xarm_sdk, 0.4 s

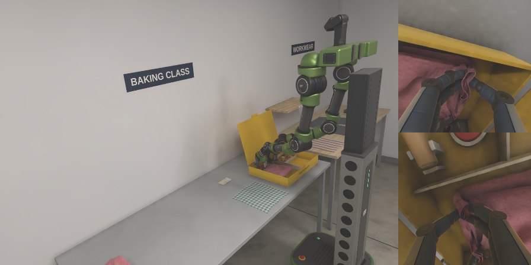R 542 -80 46, 13 13 -98, -98 19 -11, 1, tips 0 -12 145, 12 6 146, -12 6 146. L 541 65 43, 13 -13 -98, 98 19 10, 3, tips 0 13 145, 12 -7 146, -12 -7 146. Base. Camera -588 1626 1040, 72 -62 -32, -67 -73 -10
right.set_servo_cartesian([542.5, -79.6, 45.6, -173.9, 8.6, -100.1])
right.set_gripper_position(6)
right.move_thumb(0.0, -11.9, 144.6)
right.move_index(11.5, 6.4, 146.3)
right.move_middle(-11.5, 5.9, 146.0)
left.set_servo_cartesian([541.1, 64.8, 42.6, 174.1, 8.7, 99.9])
left.set_gripper_position(20)
left.move_thumb(0.0, 13.2, 144.7)
left.move_index(11.5, -7.0, 145.7)
left.move_middle(-11.5, -6.7, 146.4)
base.move(0.0, 0.0, 0.0)

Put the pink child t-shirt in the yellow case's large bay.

right.set_servo_cartesian([546.6, -78.7, 45.3, -170.1, 9.5, -100.4])
right.set_gripper_position(202)
right.move_thumb(0.0, -23.6, 145.1)
right.move_index(11.5, 23.5, 146.3)
right.move_middle(-11.5, 22.1, 146.2)
left.set_servo_cartesian([545.4, 64.4, 43.3, 170.3, 9.2, 99.9])
left.set_gripper_position(203)
left.move_thumb(0.0, 24.0, 145.1)
left.move_index(11.5, -22.2, 146.0)
left.move_middle(-11.5, -22.5, 146.4)
base.move(0.0, -0.1, 0.0)
